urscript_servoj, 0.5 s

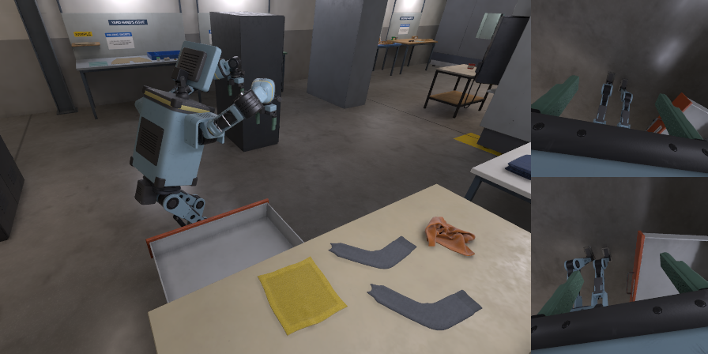R joints 14 127 25 115 128 -86 34, 383 -356 1164, 0 0 -100, 0 -100 0, 110. L joints 130 12 -73 67 98 -115 60, 535 70 1203, 0 0 -100, 0 -100 0, 110. Torso joints 439. Base. Camera -667 -1360 1756, 61 58 -54, 70 -72 2
servoj([0.2437, 2.2158, 0.4332, 1.9997, 2.2410, -1.4937, 0.5991]) # right
rq_move(0) # right
servoj([2.2639, 0.2074, -1.2690, 1.1750, 1.7129, -2.0136, 1.0430]) # left
rq_move(0) # left
set_torso([0.439])
set_base([0.000, 0.000, 0.0000])

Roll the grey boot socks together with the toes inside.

servoj([0.2501, 2.2133, 0.4316, 2.0043, 2.2404, -1.4964, 0.6014]) # right
servoj([2.2645, 0.2105, -1.2670, 1.1846, 1.7150, -2.0134, 1.0502]) # left
set_base([0.088, -0.035, -0.1352])
